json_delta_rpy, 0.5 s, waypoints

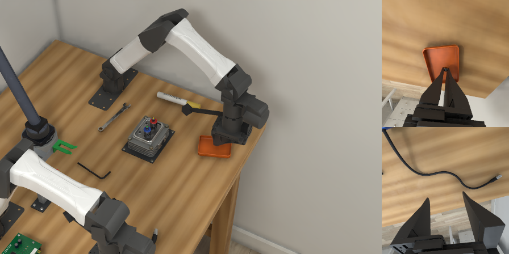R 397 -294 115, -2 5 -100, 9 100 5, 75. L 448 233 26, 3 -1 -100, -6 100 -1, 8. Camera 875 -861 1435, -28 59 -76, 89 45 3

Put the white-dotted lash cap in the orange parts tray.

{"right": {"position": {"x": 0.0, "y": 0.3, "z": 0.0}}, "left": {"position": {"x": 2.1, "y": -0.2, "z": -9.8}, "grip": 0.05}}
